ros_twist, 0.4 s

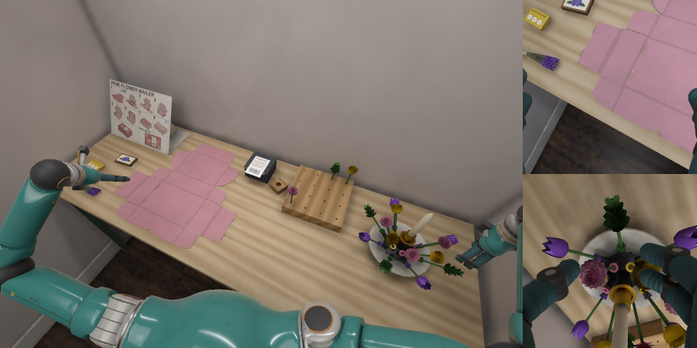R 321 -668 232, 10 -7 -99, -69 72 -12, 48, tips 0 -33 146, 12 32 147, -12 32 146. L 457 465 302, 60 23 -77, 7 -97 -23, 126, tips 0 75 145, 12 -74 147, -12 -74 147. Base. Camera 6 -117 898, 64 7 -76, 9 -100 -2

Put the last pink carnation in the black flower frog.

right_twist: {linear: {x: 0.051, y: 0.189, z: 0.023}, angular: {x: 0.44, y: -0.05, z: -0.85}}
right_gripper: {position: 0.050}
right_thumb: {thumb_x: 0.000, thumb_y: 0.000, thumb_z: 0.000}
right_index: {index_x: 0.000, index_y: 0.000, index_z: 0.000}
right_middle: {middle_x: 0.000, middle_y: 0.000, middle_z: 0.000}
left_twist: {linear: {x: 0.000, y: 0.000, z: 0.000}, angular: {x: 0.00, y: 0.00, z: 0.00}}
left_gripper: {position: 0.126}
left_thumb: {thumb_x: 0.000, thumb_y: 0.000, thumb_z: 0.000}
left_index: {index_x: 0.000, index_y: 0.000, index_z: 0.000}
left_middle: {middle_x: 0.000, middle_y: 0.000, middle_z: 0.000}
cmd_vel: {linear: {x: 0.000, y: 0.000}, angular: {z: 0.000}}
